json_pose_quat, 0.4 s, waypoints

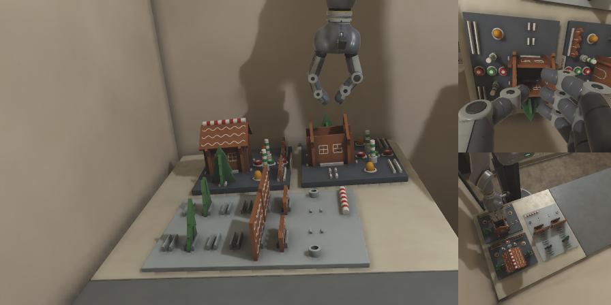R 471 -292 202, 15 -2 -99, 98 -10 15, 14, tips 0 -20 176, 30 17 178, 0 17 178, -30 17 178. Base. Camera 650 855 446, 9 -95 -30, -99 -5 -13
{"arm": {"position": [0.471, -0.292, 0.202], "rotation": [0.057, 0.739, 0.670, 0.049], "gripper": 0.014, "thumb": [0.000, -0.020, 0.176], "index": [0.030, 0.017, 0.178], "middle": [0.000, 0.017, 0.178], "ring": [-0.030, 0.017, 0.178]}, "base": [0.000, 0.000, 0.000]}

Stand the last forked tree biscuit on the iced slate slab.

{"arm": {"position": [0.595, -0.214, 0.196], "rotation": [0.052, 0.742, 0.667, 0.046], "gripper": 0.012, "thumb": [0.000, -0.020, 0.175], "index": [0.030, 0.018, 0.178], "middle": [0.000, 0.017, 0.177]}}
